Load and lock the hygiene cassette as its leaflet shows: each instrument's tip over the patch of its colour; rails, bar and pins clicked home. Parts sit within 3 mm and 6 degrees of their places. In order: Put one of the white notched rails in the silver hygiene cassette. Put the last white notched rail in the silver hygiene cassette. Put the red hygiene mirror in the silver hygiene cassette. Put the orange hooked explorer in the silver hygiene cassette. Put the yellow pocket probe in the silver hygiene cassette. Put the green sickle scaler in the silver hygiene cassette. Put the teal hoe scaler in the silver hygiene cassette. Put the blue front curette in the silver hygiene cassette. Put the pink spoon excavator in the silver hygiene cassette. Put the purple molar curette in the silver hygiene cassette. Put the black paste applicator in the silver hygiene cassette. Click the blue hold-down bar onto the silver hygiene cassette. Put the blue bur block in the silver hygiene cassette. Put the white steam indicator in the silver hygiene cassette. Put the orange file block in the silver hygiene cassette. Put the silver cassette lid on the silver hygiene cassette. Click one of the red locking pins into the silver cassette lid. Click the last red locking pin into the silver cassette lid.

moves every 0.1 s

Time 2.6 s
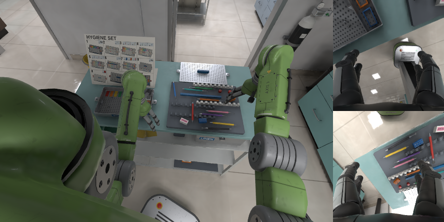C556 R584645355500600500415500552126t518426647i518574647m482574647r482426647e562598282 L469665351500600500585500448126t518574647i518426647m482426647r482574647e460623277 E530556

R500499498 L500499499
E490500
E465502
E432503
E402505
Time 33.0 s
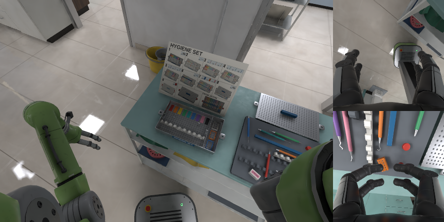C558 R678677298501600500533500594019t518483630i518518630m482518630r482482631e603614272 L405666314500600500600500508126t518574647i518426647m482426647r482574647e438624252 E494557

B535549465
B530544469
B525537475
B519528481
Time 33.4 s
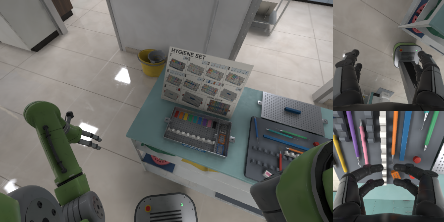C558 R679677298501600500533500594019t518483630i518518630m482518630r482482631e607614271 L405666314500600500600500508126t518574647i518426647m482426647r482574647e441624249 E494557

B512517488
hold
hold
hold
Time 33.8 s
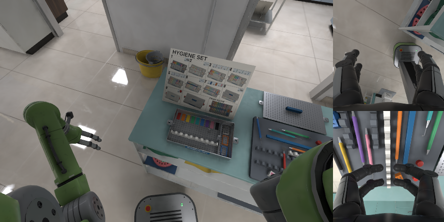C558 R679677297501600500533500594019t518483630i518518630m482518630r482482631e607614271 L405666314500600500600500508126t518574647i518426647m482426647r482574647e441624248 E494557

hold
hold
hold
hold
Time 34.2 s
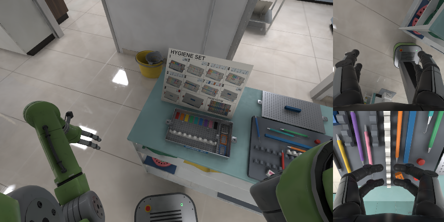C558 R678677298500600500533500594019t518483630i518518630m482518630r482482631e605614272 L404665315500600500600500508126t518574647i518426647m482426647r482574647e439624250 E494557

hold
hold
hold
R500503498
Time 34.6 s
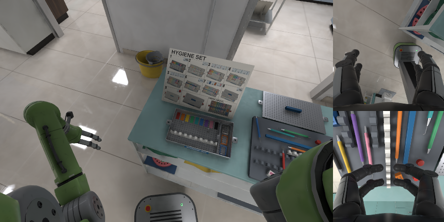C558 R678677298500600500533500594019t518483630i518518630m482518630r482482631e606614272 L405666314500600500600500508126t518574647i518426647m482426647r482574647e440624249 E494557

R498506499
R498509499500501500500
R498509498
R499508498
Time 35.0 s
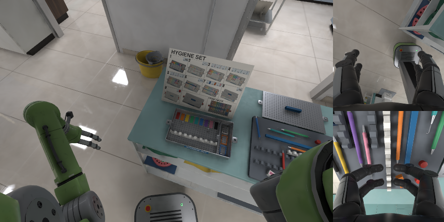C558 R678681298500600500534500594019t518483630i518518630m482518630r482482631e606614272 L404666314500600500600500508126t518574647i518426647m482426647r482574647e440624250 E494557

R499507498501500500500
R500504498
R500502499
R499500499
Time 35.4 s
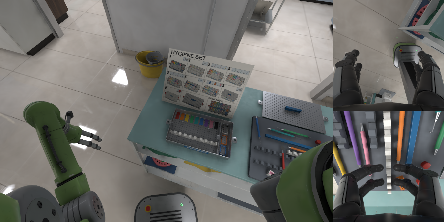C558 R678684298500600500534500594019t518483630i518518630m482518630r482482631e606614272 L404665314500600500600500508126t518574647i518426647m482426647r482574647e440624250 E494557

hold
hold
hold
R499503499
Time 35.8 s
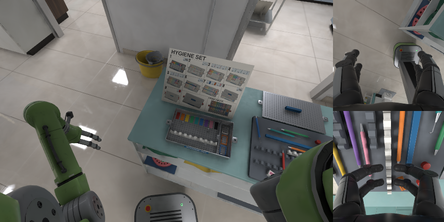C558 R678684298500600500534500594019t518483630i518518630m482518630r482482631e605615271 L404666314500600500600500508126t518574647i518426647m482426647r482574647e440624250 E494557

R499509499
R499513499500499500500
R499514499
R499511499
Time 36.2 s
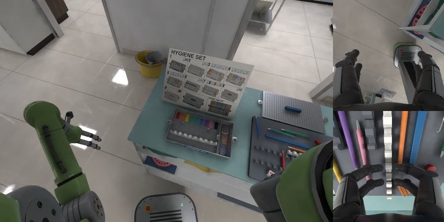C558 R678688298500600500533500594019t518483630i518518630m482518630r482482631e606614272 L404666314500600500600500508126t518574647i518426647m482426647r482574647e440624250 E494557

R499508499
R499503499
R499500499
hold
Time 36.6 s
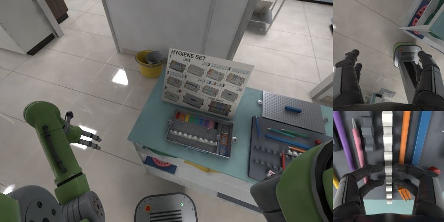C558 R678691298500600500533500594019t518483630i518518630m482518630r482482631e606614272 L404666314500600500600500508126t518574647i518426647m482426647r482574647e440624250 E494557

Rt500502500i500498500m500498500r500503500
Rt500505500i500495500m500495500r500505500
Rr500505500
Ri500495500m500495500r500505500
Rt500498500i500500501m500500501r500505500
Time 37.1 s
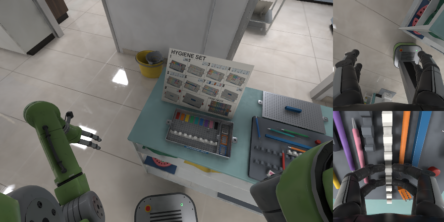C558 R678691298500600500533500594012t518487631i518514631m482514631r482486631e606614272 L404666314500600500600500508126t518574647i518426647m482426647r482574647e440624250 E494557

Rt500504497i500492495m500492495r500508495
Rt500511493i500483489m500483489r500517489
Rt500515490i500477483m500476483r500523483
Ri500478485
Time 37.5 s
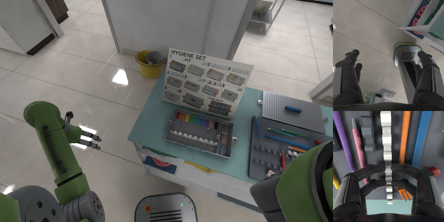C558 R678691298500600500533500594009t518488629i518513630m482513630r482488630e606614272 L404666314500600500600500508126t518574647i518426647m482426647r482574647e440624250 E494557

Rm500477485
hold
hold
R499491499
R498482500
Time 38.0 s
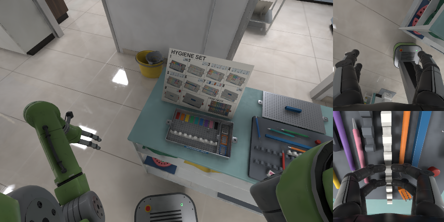C558 R678690298500600500533500594009t518488629i518513630m482513630r482488630e606614272 L404666314500600500600500508126t518574647i518426647m482426647r482574647e440624250 E494557

R493471502
R484467507
R469474516
R454485524
